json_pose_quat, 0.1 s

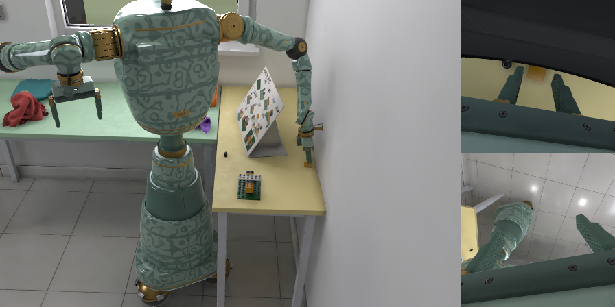R 361 -391 528, 1 0 -100, 0 -100 0, 110. L 233 560 46, 8 18 -98, 88 -47 -1, 44. Base. Camera 1621 -495 1233, -74 36 -57, 42 91 2
{"right": {"position": [0.361, -0.391, 0.528], "rotation": [0.002, -1.000, -0.001, -0.003], "gripper": 0.110}, "left": {"position": [0.233, 0.560, 0.046], "rotation": [0.054, -0.853, -0.513, -0.081], "gripper": 0.044}, "base": [0.000, 0.000, 0.000]}

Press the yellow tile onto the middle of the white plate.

{"right": {"position": [0.361, -0.391, 0.527]}, "left": {"position": [0.233, 0.560, 0.041]}}
